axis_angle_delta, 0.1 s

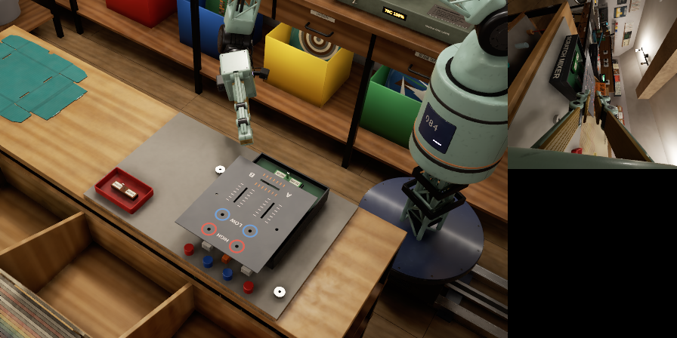R 734 -119 130, 39 91 -16, 25 6 97, 12. Base. Camera 1253 761 1154, -35 -56 -75, -87 49 4

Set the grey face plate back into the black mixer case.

position: 0.7 -0.9 -1.0; rotation: 0.10 -0.34 -0.94 16.2
base: 0.0 0.0 0.0
